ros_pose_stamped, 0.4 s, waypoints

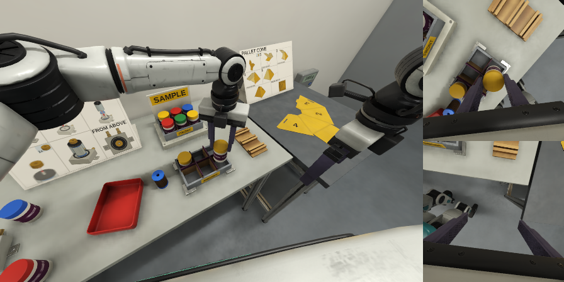R 290 -350 179, 0 0 -100, 32 -95 0, 128. L 451 -102 140, 0 0 -100, -45 -90 0, 51. Base. Camera 147 -14 516, 65 -12 -75, -18 -98 0
right_pose: {position: {x: 0.2897, y: -0.3495, z: 0.1789}, orientation: {x: 0.987, y: 0.161, z: 0.000, w: 0.001}}
right_gripper: {position: 0.1276}
left_pose: {position: {x: 0.4508, y: -0.1024, z: 0.1397}, orientation: {x: -0.974, y: 0.229, z: 0.000, w: 0.000}}
left_gripper: {position: 0.0505}
base: {forward: 0.0000, left: 0.0000, turn_left: 0.000}

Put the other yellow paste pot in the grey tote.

right_pose: {position: {x: 0.2896, y: -0.3495, z: 0.1791}, orientation: {x: 0.987, y: 0.161, z: 0.000, w: 0.002}}
right_gripper: {position: 0.1280}
left_pose: {position: {x: 0.4522, y: -0.1019, z: 0.1102}, orientation: {x: -0.974, y: 0.229, z: -0.001, w: 0.000}}
left_gripper: {position: 0.0414}
